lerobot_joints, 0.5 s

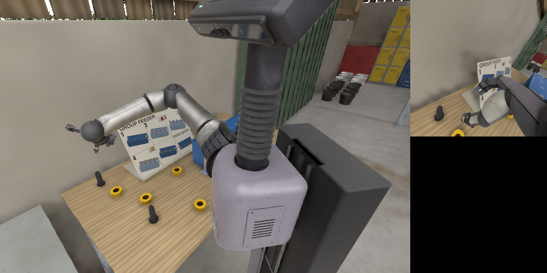R joints 132 62 38 97 62 93 -24, 509 -442 267, 44 -26 -86, -44 -90 4, 51, tips 12 7 104, 20 71 105, 5 71 105, -8 33 55. Torso joints 805. Base. Camera 191 304 713, -13 -85 -50, -99 15 0
{"j1.pos": 131.5, "j2.pos": 61.8, "j3.pos": 38.0, "j4.pos": 97.4, "j5.pos": 61.6, "j6.pos": 92.9, "j7.pos": -23.8, "grip.pos": 63, "thumb_x.pos": 12.3, "thumb_y.pos": 7.4, "thumb_z.pos": 104.4, "index_x.pos": 19.7, "index_y.pos": 70.7, "index_z.pos": 105.4, "middle_x.pos": 4.9, "middle_y.pos": 70.6, "middle_z.pos": 104.8, "ring_x.pos": -8.3, "ring_y.pos": 33.5, "ring_z.pos": 55.4, "t1.pos": 805.5, "forward.pos": 0.0, "left.pos": 0.0, "turn_left.pos": 0.0}

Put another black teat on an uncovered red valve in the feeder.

{"j1.pos": 121.1, "j2.pos": 61.2, "j3.pos": 36.7, "j4.pos": 82.5, "j5.pos": 57.2, "j6.pos": 67.0, "j7.pos": -36.0, "grip.pos": 63, "thumb_x.pos": 12.4, "thumb_y.pos": 7.3, "thumb_z.pos": 104.4, "index_x.pos": 19.7, "index_y.pos": 70.9, "index_z.pos": 105.4, "middle_x.pos": 4.8, "middle_y.pos": 70.7, "middle_z.pos": 104.7, "ring_x.pos": -8.3, "ring_y.pos": 33.4, "ring_z.pos": 55.5, "t1.pos": 805.4, "forward.pos": 0.1, "left.pos": 0.0, "turn_left.pos": 0.0}
